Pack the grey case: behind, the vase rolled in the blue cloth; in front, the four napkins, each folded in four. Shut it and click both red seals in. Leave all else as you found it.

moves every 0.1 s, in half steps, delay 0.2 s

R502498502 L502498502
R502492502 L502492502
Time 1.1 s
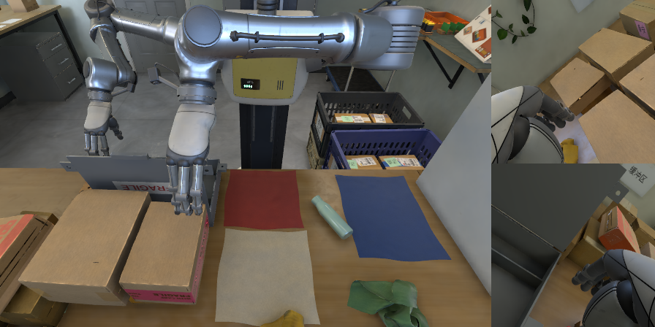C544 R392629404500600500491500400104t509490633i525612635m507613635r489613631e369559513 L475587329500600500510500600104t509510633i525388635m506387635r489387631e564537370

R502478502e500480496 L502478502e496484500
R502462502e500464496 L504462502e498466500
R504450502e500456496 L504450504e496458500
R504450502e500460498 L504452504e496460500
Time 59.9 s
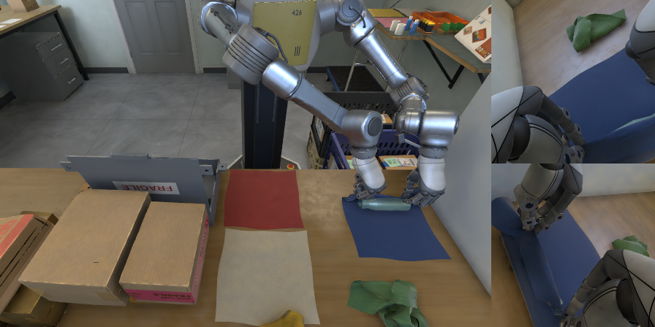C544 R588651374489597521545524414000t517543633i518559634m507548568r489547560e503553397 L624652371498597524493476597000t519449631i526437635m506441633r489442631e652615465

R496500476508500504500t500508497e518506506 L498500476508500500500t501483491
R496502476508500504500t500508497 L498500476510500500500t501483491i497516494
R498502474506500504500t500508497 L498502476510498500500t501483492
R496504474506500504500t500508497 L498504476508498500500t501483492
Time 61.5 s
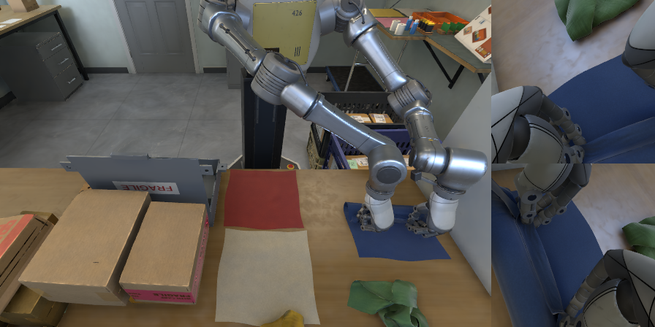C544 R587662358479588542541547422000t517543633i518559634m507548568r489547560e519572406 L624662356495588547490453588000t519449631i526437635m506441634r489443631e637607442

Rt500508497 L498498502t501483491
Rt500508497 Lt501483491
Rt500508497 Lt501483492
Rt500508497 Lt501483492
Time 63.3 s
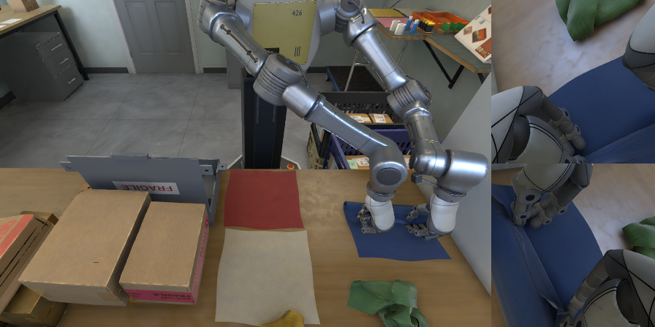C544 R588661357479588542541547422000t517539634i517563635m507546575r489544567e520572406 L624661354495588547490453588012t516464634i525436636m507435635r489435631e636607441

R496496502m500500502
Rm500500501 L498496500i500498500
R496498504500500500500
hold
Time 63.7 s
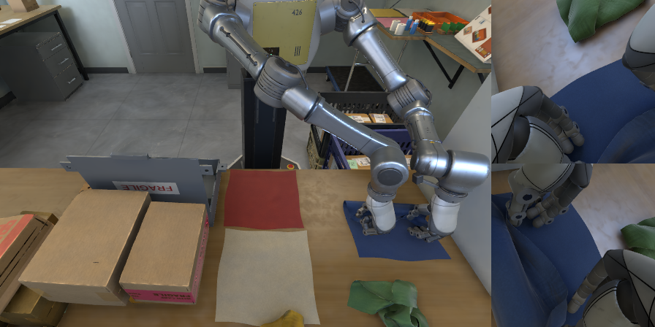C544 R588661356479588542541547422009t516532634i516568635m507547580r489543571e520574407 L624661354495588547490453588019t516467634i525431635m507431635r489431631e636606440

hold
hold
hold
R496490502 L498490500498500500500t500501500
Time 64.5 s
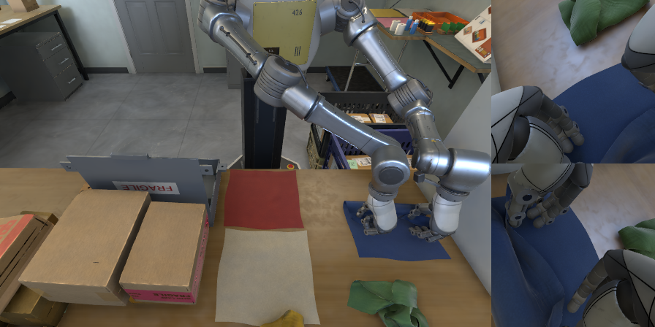C544 R588658355479589540541545421010t515532634i517569635m507547580r489543571e519572406 L624658353495589545490455589021t516468634i525431635m507430635r489430631e636605440

R492458502494500496500t500498500i500502500 L494460500492502500500i500499500
R490458508490502494500 L492460506486502498500t500503500i500497500m500497500r500498500
R484458514486502492500t500499500i500502500 L492460514480502498500t500501500i500499500m500499500
R468460526484502492500 L490460526474504498500t499503500i500497500m500496500r500496500
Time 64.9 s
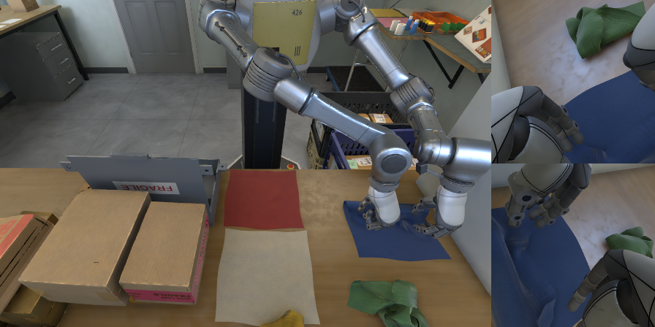C544 R587650355482592535542539418013t515530634i517571635m507547580r489543571e510564400 L623651352496592539490461592025t515470634i525429635m507429635r489428631e639605442

R454460538484504492500t500499500 L486460538472506498500t500501500i500499500m500499500r500499500
R440462548484504492500i499501500 L484460550472504498500t499504500i500496500m500496500r500496500
R434466552484504490500t500498500i500502500e416456483 L482464556470504498500t500501500i500499500m500499500r500499500
R432472550484504490500i500502500 L482472556470506498500t499504500i500496500m500496500r500496500
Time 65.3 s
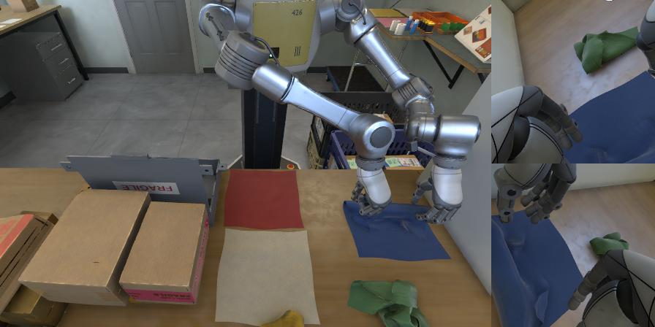C544 R579642362488597522542525413014t515529634i517572635m507547580r489543571e492552394 L621642359499598519493481598030t515472634i525426635m507426635r489425631e648611455

R432478548486504492500t500498500i500502500 L484480556472506498500t500501500i500499500m500499500r500499500
R434486542490504494500 L486484552478504498500t499504500i500496500m500496500r500496500
R436490536492506496500t499498500i499502500 L486490548482504500500t500501500i500499500m500499500r500499500
R436494532492506498500 L488492548484504500500t499504500i500496500m500497500r500497500
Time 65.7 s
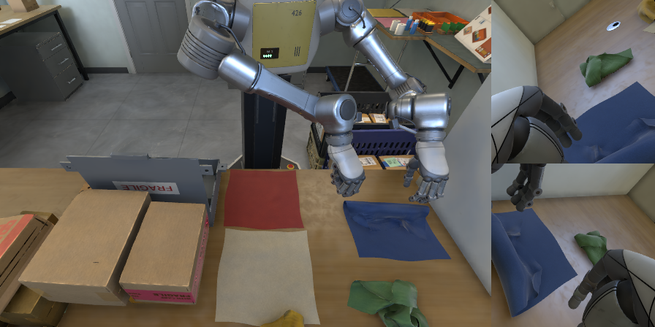C544 R565637372496599511540512409018t515527634i517574635m507547580r489543571e474547392 L618637369501600498496502600036t514475634i525423636m507423635r489422631e653618471

R436494530494506498500t500498500i500502500e442496502 L488494550484504500500t500501500i500499500m500499500r500499500
R434494530494506498500t500498500i500502500 L488494550484506500500t499504500i500496500m500496500r500496500
R432494530492504498500t500498500i500502500 L488496550484506500500t500501500i500499500m500499500r500499500
R436498528494504498500 L490496546486504500500t499504500i500497500m500497500r500497500
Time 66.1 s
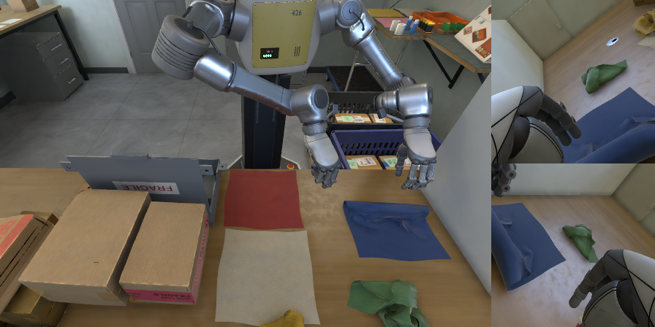C544 R552636378499600505536505407021t514525634i516576635m507547580r489543571e461547393 L616636379500599485500515599042t514478634i525420636m507420635r488419631e655623484

R444498522494504498500t500498500i500501500 L490498540488502500500t500501500i500499500m500499500r500499500
R456498516496504500500t500499500i500501500e464500506 L494498530492502500500t499504500i500496500m500496500r500496500
R470498510498502500500e480498506 L496500522494502500500t499506500i500494500m500494500r500494500
R484500506e486496502 L498500512
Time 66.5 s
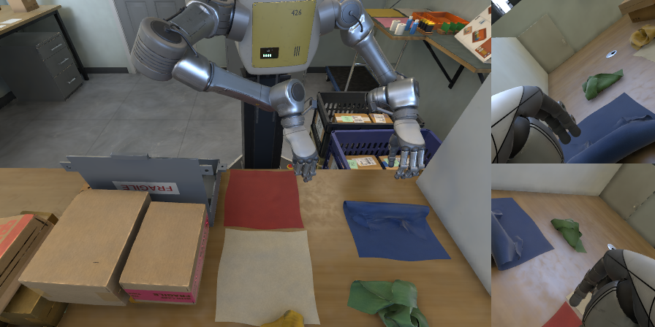C544 R540635383500600500534500406023t514523634i516578635m507547580r489543571e450549395 L614635387500597476502524597048t513481634i525417636m507417635r488416631e655626495

hold
L498498502
hold
hold
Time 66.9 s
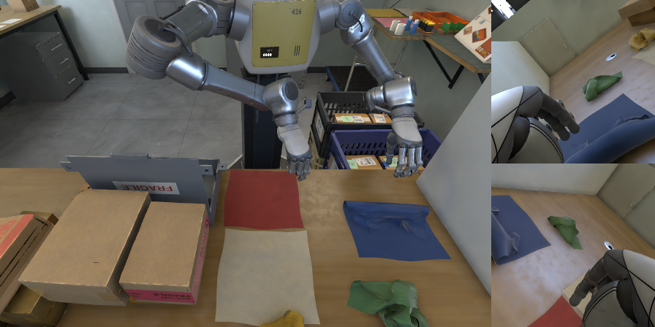C544 R538635383500600500533500406024t514523634i516578635m507547580r489543571e448548395 L614636388499597474503526597059t512486634i525412636m507412635r488411631e655626498

hold
hold
R500500500
hold
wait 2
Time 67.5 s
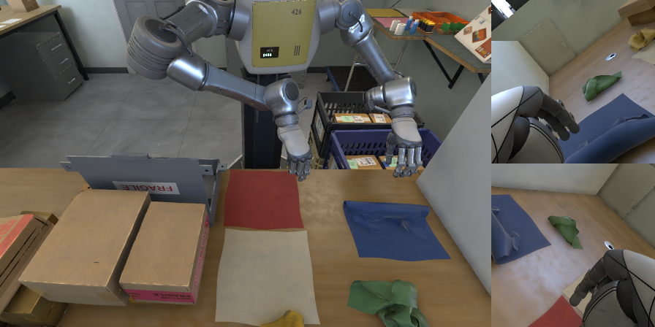C544 R538636383500600500533500406024t514523634i516578635m507547580r489543571e449548395 L614636389499597474503526597059t512486634i525412636m507412635r488411631e655626498

Lt500498500i500496500m500499500
Lt504477501i501479497m500488501r500495500
Lt509447493i502459489m499463499r499483500
Lt515424474i503451478m498442488r496459493
Lt514433465i502462478m498448481r494445479
Lt508463476m499463476r494456476
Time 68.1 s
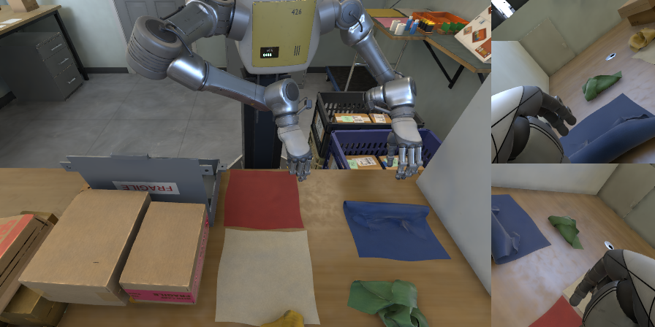C544 R538636383500600500533500406024t514523634i516578635m507547580r489543571e449549395 L614636389499597474503526597052t519449633i527379629m506384637r488398632e655626498

Lt503488490i501490491
Lt501495495i501494493r498492492
hold
L500502498498500500500e500512494
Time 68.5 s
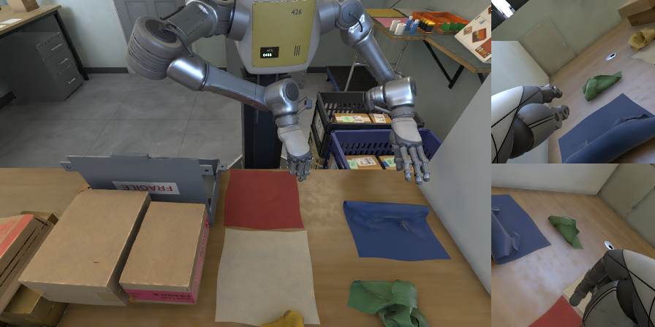C544 R538636383500600500533500406024t514523634i516578635m507547580r489543571e449549395 L614636389499597474503526597040t530399605i529348608m505335611r481346608e655626498

L500512492494500500500e494518502
L500522486488502500500e484524514
L502532482482502500500e472528526
L504542478478500500500
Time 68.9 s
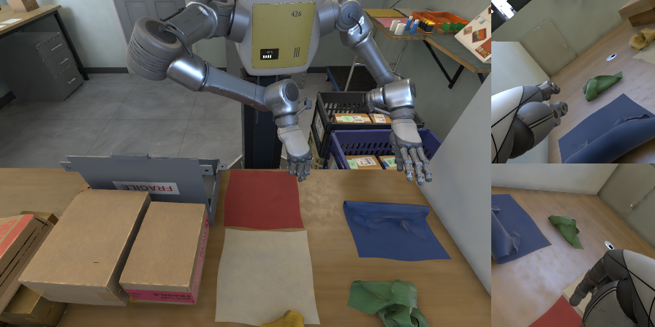C544 R538636383500600500533500406024t514523634i516578635m507547580r489543571e448549395 L614637387499596471503529596039t530396602i529345604m505335610r481344606e654629499

L504548476474500500500
L504552476472500500500
L504552478470502500500
L504548484474502500500
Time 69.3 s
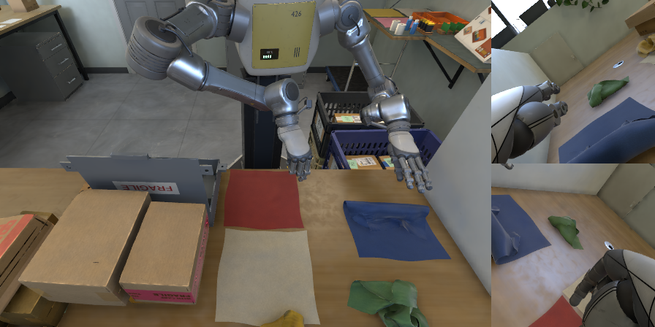C544 R538636383500600500533500406024t514523634i516578635m507547580r489543571e448549395 L615647381498590456503544590039t530396601i529345604m505335610r481344605e644638507

L504544488478500500500
L502542490486500500500
L502538490
L502534490
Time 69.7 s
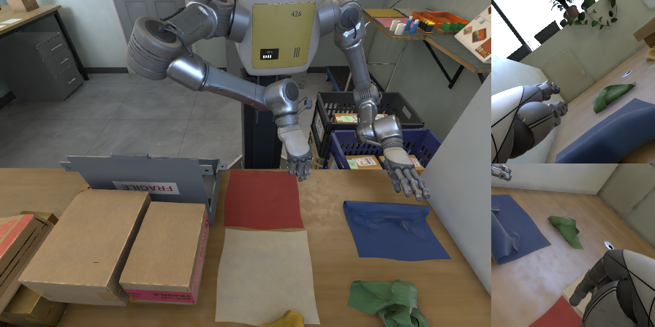C544 R538636383500600500533500406024t514523634i516578635m507547580r489543571e449549395 L616657377498581441504559581039t530396601i529345604m505335610r481344605e633645512

L504528492
L502520496
L500512500
L500506502
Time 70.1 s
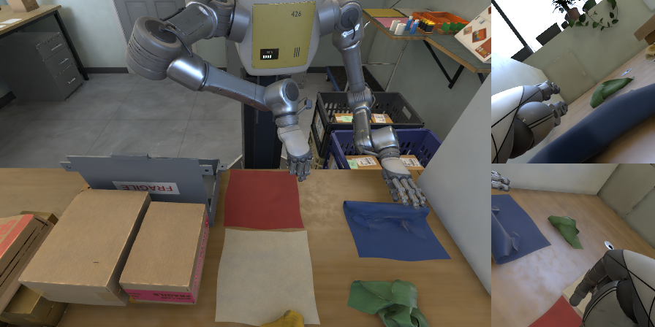C544 R538636383500600500533500406024t514523634i516578635m507547580r489543571e449549395 L617664374497580440504560580039t530396601i529345604m505335610r481344605e629647511

hold
hold
hold
L498504502
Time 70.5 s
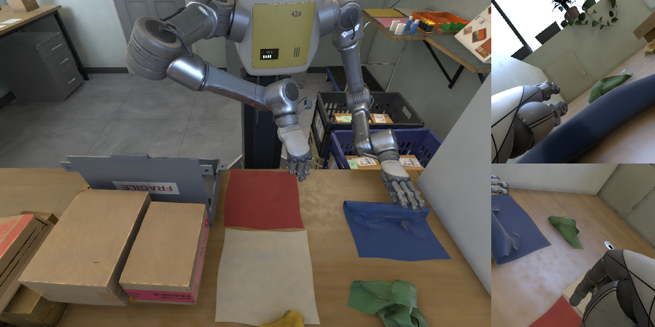C544 R538636383500600500533500406024t514523634i516578635m507547580r489543571e449549395 L617666374498580440504560580039t530396601i529345604m505335610r481344605e629647511

L498508502
L500506502
hold
hold
hold
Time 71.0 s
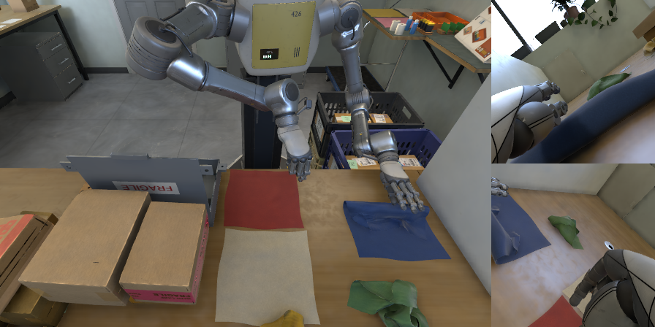C544 R538636383500600500533500406024t514523634i516578635m507547580r489543571e449549395 L617667374498580440504560580039t530396601i529345604m505335610r481344605e628647511

L498502500
L498504500
hold
hold
hold
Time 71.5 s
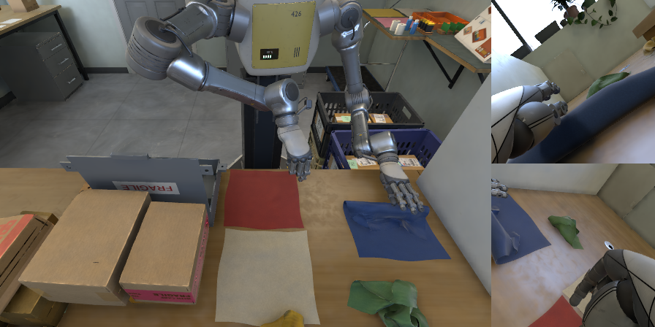C544 R538636383500600500533500406024t514523634i516578635m507547580r489543571e449549395 L617668374498580440504560580039t530396601i529345604m505335610r481344605e627648511

L500500502502500500500
L500502502506500500500
L500502502506500500500
L500502502506500500500
hold
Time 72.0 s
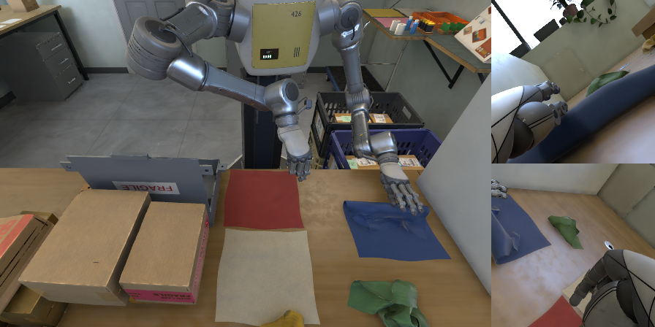C544 R538636383500600500533500406024t514523634i516578635m507547580r489543571e449549395 L617669374498582442504558581039t530396601i529345604m505335610r481344605e629647510

hold
hold
L500502502
L500504502
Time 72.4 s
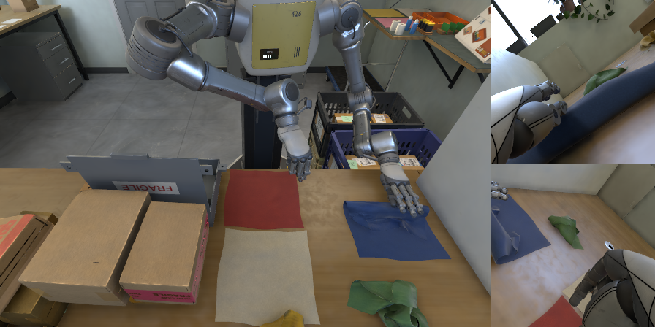C544 R538636383500600500533500406024t514523634i516578635m507547580r489543571e449549395 L617669375498583444504556583039t530395601i529345604m505335610r481344605e630646510

hold
L498502502
Lt499502502
Lt499503503
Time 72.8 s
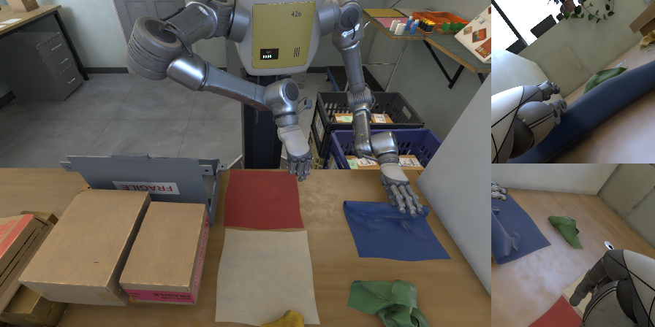C544 R538636383500600500533500406024t514523634i516578635m507547580r489543571e449549395 L617670375497583444504556583037t531394599i529345604m505335610r481344605e630646510

L500498500
L500498492t499504505
L498500482
L498500478t499504505
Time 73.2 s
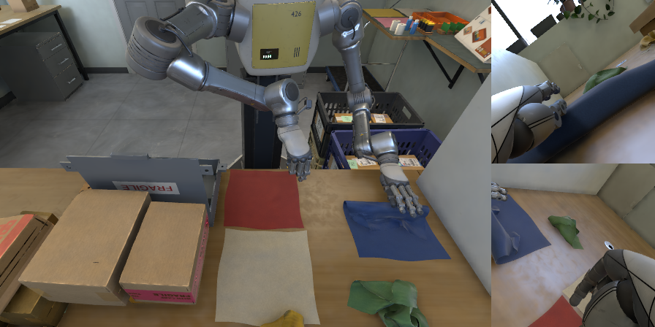C544 R538636383500600500533500406024t514523634i516578635m507547580r489543571e449549395 L617670374497583444504556582038t531394599i529345604m505335610r481344605e630646509

L498500476
L498500478t499505505
L498500478t499505506
L498500478t499503504
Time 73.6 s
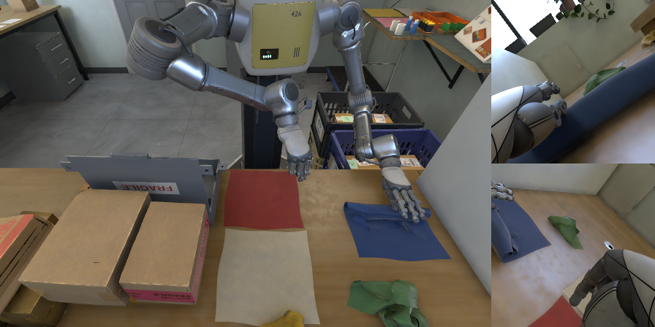C544 R538636383500600500533500406024t514523634i516578635m507547580r489543571e449549395 L617670369497583444504556582038t531395600i529345604m505335610r481344605e629646504

L498500478
L498500476t499504505
L500502480
L500500488
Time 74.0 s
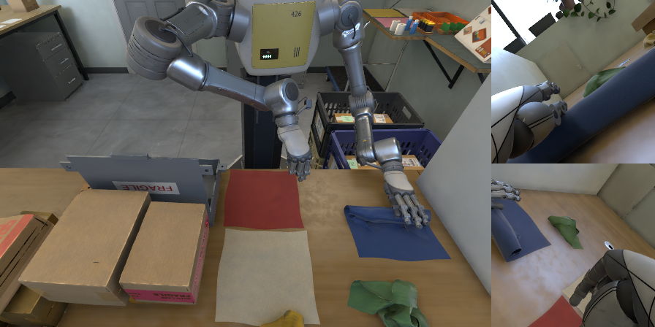C544 R538636383500600500533500406024t514523634i516578635m507547580r489543571e449549395 L617670363497583444504556583039t530395601i529345604m505335610r481344605e629646499

Lt499505505
Lt499504505
hold
hold
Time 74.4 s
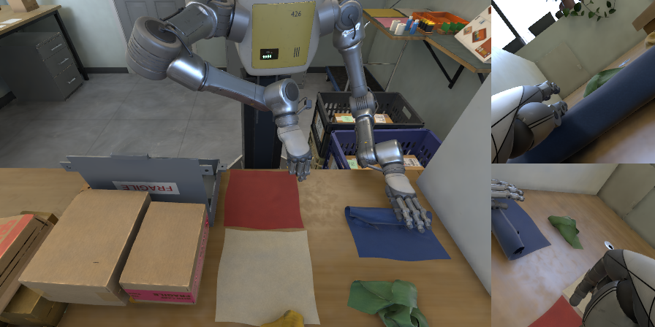C544 R538636383500600500533500406024t514523634i516578635m507547580r489543571e449549395 L616669362497583444504556582039t530396601i529345604m505335610r481344605e629646498

hold
L500502492
L498502484
L498502480
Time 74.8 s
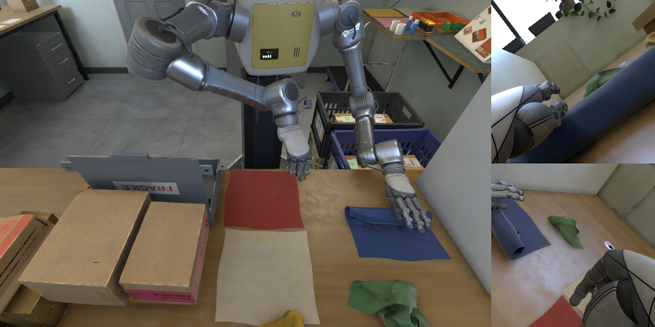C544 R538636383500600500533500406024t514523634i516578635m507547580r489543571e449549395 L616669362497583444504556582039t530396601i529345604m505335610r481344605e628646497

L498502482
L498502482t499503504
L500500482
L500500480
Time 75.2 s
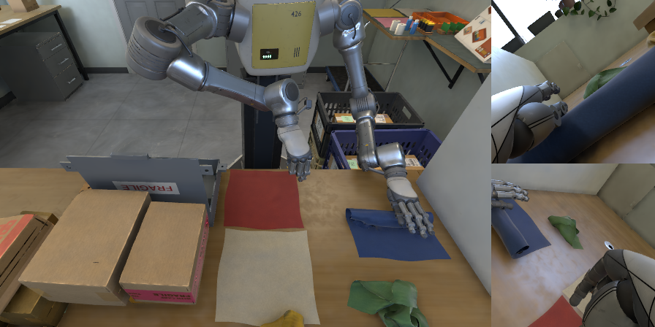C544 R538636383500600500533500406024t514523634i516578635m507547580r489543571e449549395 L616669357497583444504556583040t530396602i529345604m505335610r481344605e628645493

L498500480t499503504
L498498482t499502503
L498498482
L498500480t500501501
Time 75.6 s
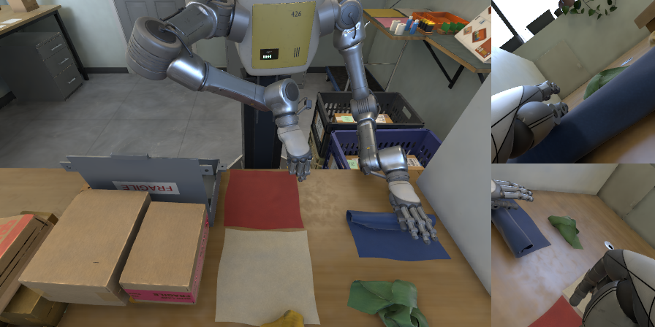C544 R538636383500600500533500406024t514523634i516578635m507547580r489543571e449549395 L616669353497583444504556583041t530397603i529345604m505335610r481344605e627645489

L498500480t500501501
L498498482t500501500
L498498484t500501500
L498498490t500500499
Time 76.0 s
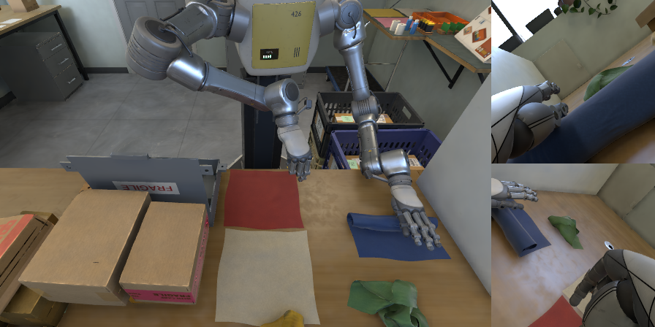C544 R538636383500600500533500406024t514523634i516578635m507547580r489543571e449549395 L616669349497583444504556583041t530397603i529345604m505335610r481344605e626644484

Lt499503503
Lt499503505
L500504500
hold
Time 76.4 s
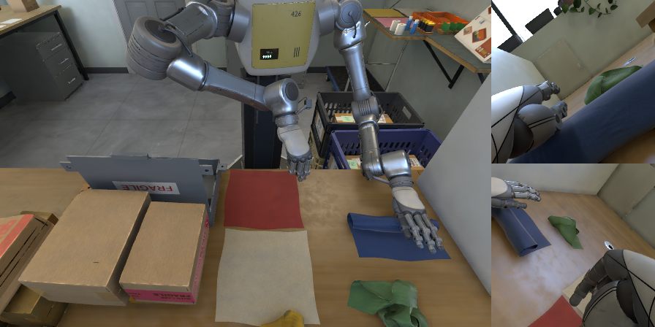C544 R538636383500600500533500406024t514523634i516578635m507547580r489543571e449549395 L616669347497583444504556583041t530397602i529345604m505335610r481344605e626643483

L500500492t500499500
L498500484t500499499
L498498480t501498497
L498496480
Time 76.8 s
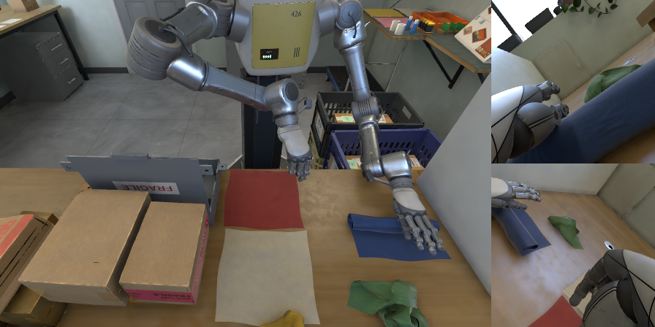C544 R538636383500600500533500406024t514523634i516578635m507547580r489543571e448549395 L616669345497583444504556583041t530398604i529345604m505335610r481344605e625643481

L498496480
R500498502 L498498482t500499499
L500500480t500501501
L500498480t500500501
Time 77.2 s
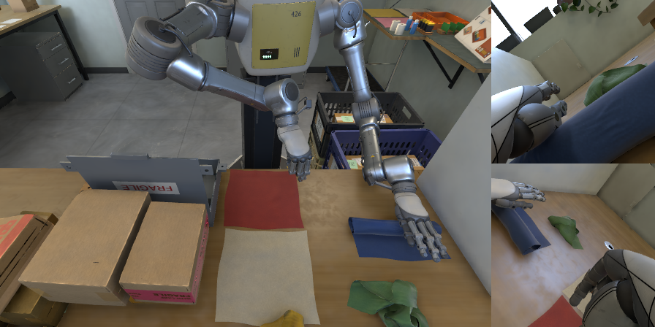C544 R538636383500600500533500406024t514523634i516578635m507547580r489543571e449549395 L615669341497583444504556583039t531395600i529345604m505335610r481344605e624642477

L498496480
L498496482
L500496482
L500496482
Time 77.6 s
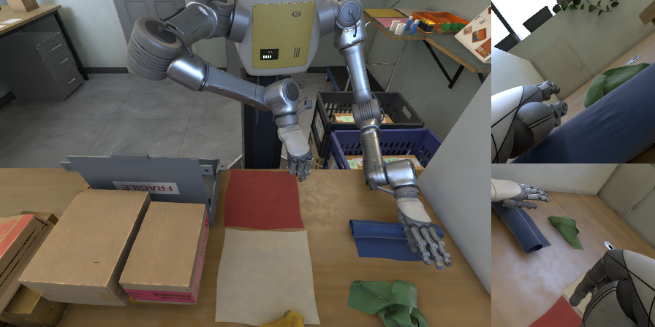C544 R538635383500600500533500406024t514523634i516578635m507547580r489543571e449549395 L615669336497583444504556583039t530395601i529345604m505335610r481344605e623641472

L498496488
hold
hold
hold
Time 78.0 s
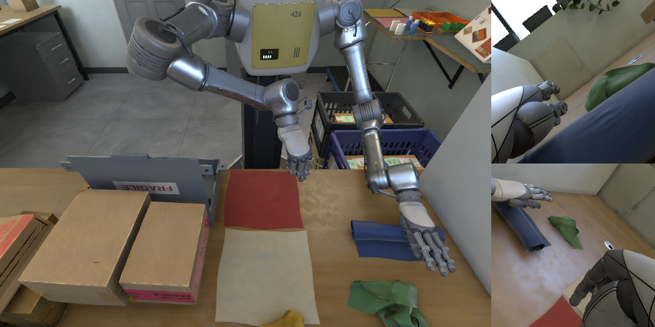C544 R538636383500600500533500406024t514523634i516578635m507547580r489543571e449549395 L615669333497583444504556583039t530395601i529345604m505335610r481344605e622640469

hold
L500494502
L500490502
L500488502
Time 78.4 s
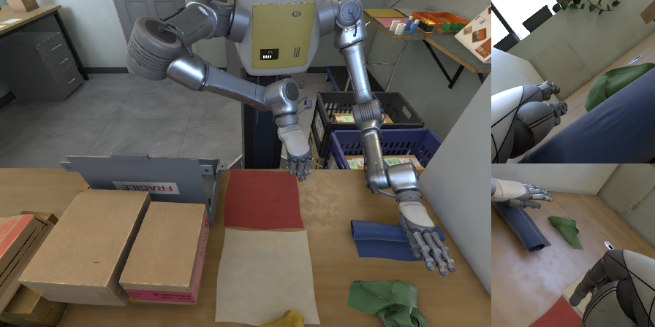C544 R538636383500600500533500406024t514523634i516578635m507547580r489543571e449549395 L615669333498583444504556583039t530395601i529345604m505335610r481344605e622640469

L498486502
L498484506
L500486512
L502490534e520504524
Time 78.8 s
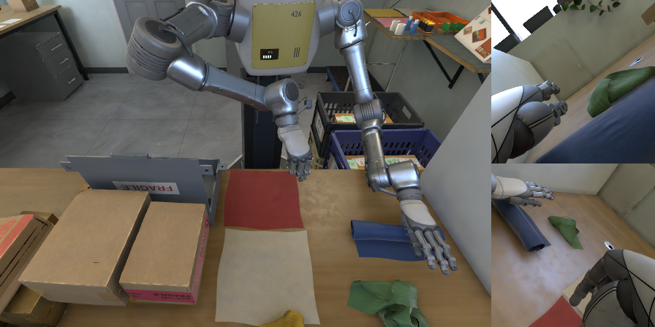C544 R538636383500600500533500406024t514523634i516578635m507547580r489543571e449549395 L615666334498583444504556583039t530395601i529345604m505335610r481344605e623639470

L502492554
L502494562
L502496558
L500502550
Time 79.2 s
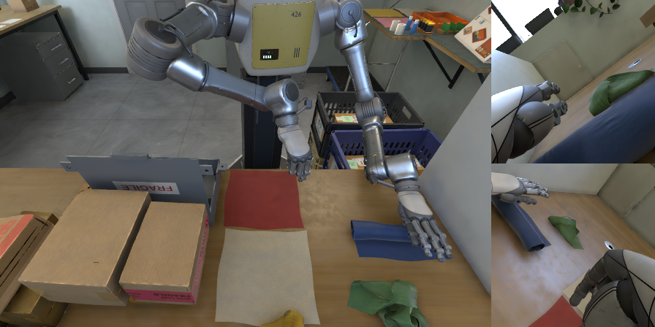C544 R538635383500600500533500406024t514523634i516578635m507547580r489543571e449549395 L616665343498583444504556583039t530395601i529345604m505335610r481344605e628642479

L500504542
L500504532
L500502524
hold
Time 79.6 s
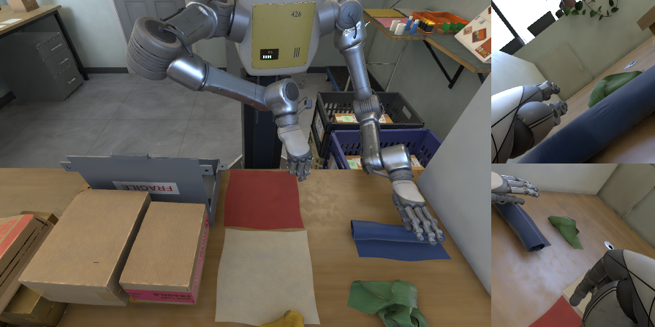C544 R538636383500600500533500406024t514523634i516578635m507547580r489543571e449549395 L616666352498583444504556583039t530395601i529345604m505335610r481344605e629644488

hold
hold
L498500502
hold
L500500502
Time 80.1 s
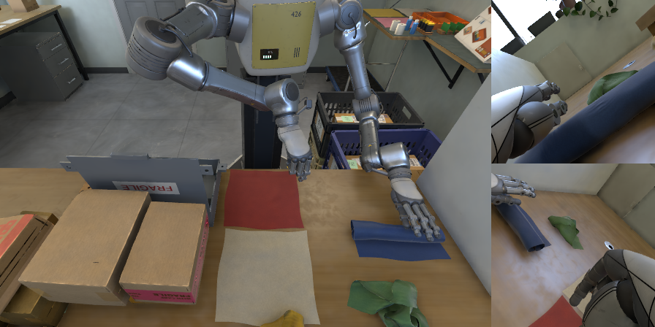C544 R538636383500600500533500406024t514523634i516578635m507547580r489543571e449549395 L616666354498583444504556583039t530395601i529345604m505335610r481344605e629644489

L500500502
hold
hold
hold
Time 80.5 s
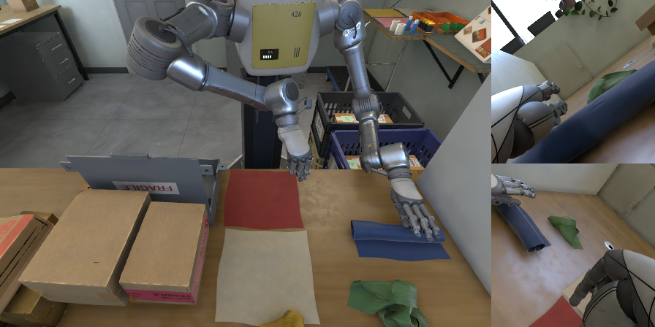C544 R538636383500600500533500406024t514523634i516578635m507547580r489543571e449549395 L616666354498583444504556583039t530395601i529345604m505335610r481344605e629644489

L498502504
L500508506
L500510508
L500510506
L500510506
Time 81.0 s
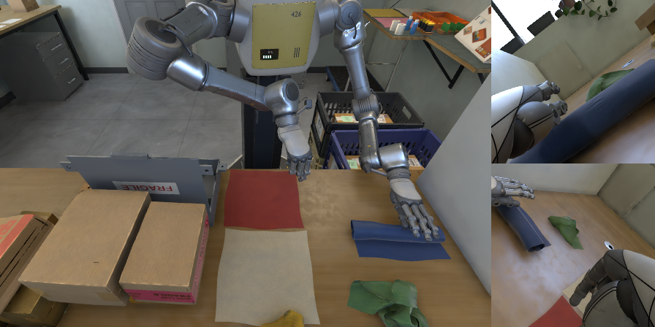C544 R538636383500600500533500406024t514523634i516578635m507547580r489543571e449549395 L616668354498583444504556583039t530395601i529345604m505335610r481344605e629645490

L500510506
L498506506
hold
Lt499503503
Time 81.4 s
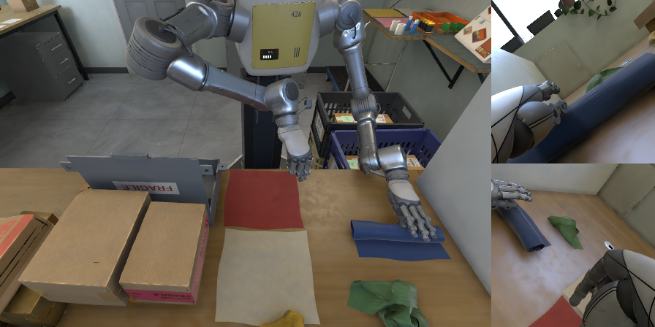C544 R538635383500600500533500406024t514523634i516578635m507547580r489543571e449549395 L616670355497583444504556583037t531393599i529345604m505335610r481344605e628645491

Lt499503504
L500500500t499504505
L500500492
L498500484t499505505
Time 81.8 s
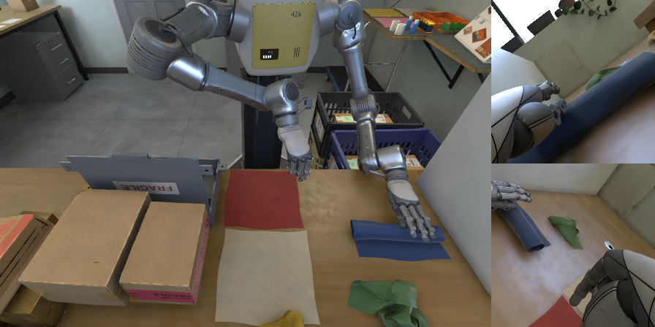C544 R538636383500600500533500406024t514523634i516578635m507547580r489543571e449549395 L616670356497583444504556582037t531393598i529345604m505335610r481344605e627645491

L498500480t499505506
L498500478
L500500478t498506507
L500500480
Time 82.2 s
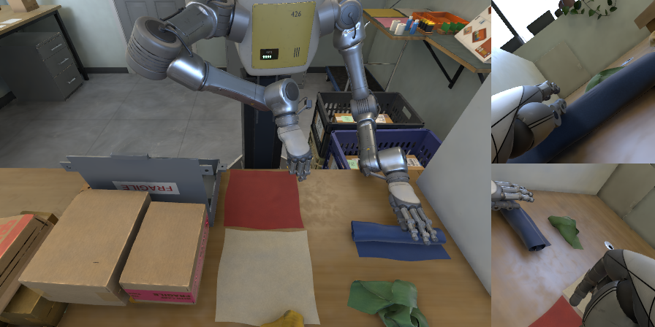C544 R538636383500600500533500406024t514523634i516578635m507547580r489543571e449549395 L616670352497582443504557582037t531394599i529345604m505335610r481344605e627645487

L500500480t498507507
L500500480t498506507
L500500480t499505506
L500502480t498506507
